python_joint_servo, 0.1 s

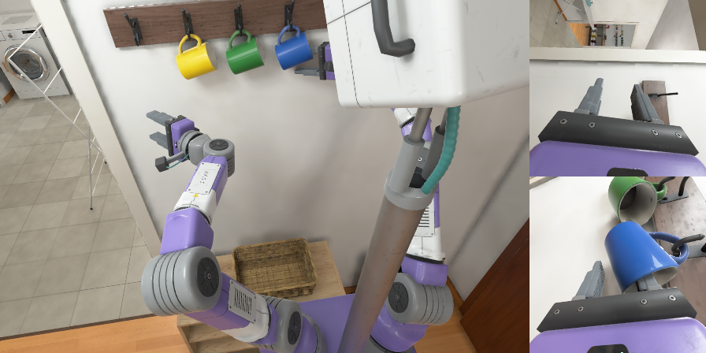R joints 3 41 45 37 2 50 47, 651 -17 985, 59 79 -16, 13 10 99, 50. L joints -28 -15 -16 116 -118 60 -2, 444 398 946, 72 69 0, 11 -12 99, 50. Torso joints 400. Camera -296 210 1417, 73 -8 -68, -15 -99 -4
right.servo_j([0.053, 0.723, 0.777, 0.649, 0.036, 0.877, 0.812])
right.gripper.move(0.050)
left.servo_j([-0.488, -0.257, -0.285, 2.023, -2.053, 1.050, -0.031])
left.gripper.move(0.050)
torso.move(0.400)

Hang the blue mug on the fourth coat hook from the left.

right.servo_j([0.052, 0.725, 0.777, 0.639, 0.035, 0.885, 0.813])
right.gripper.move(0.053)
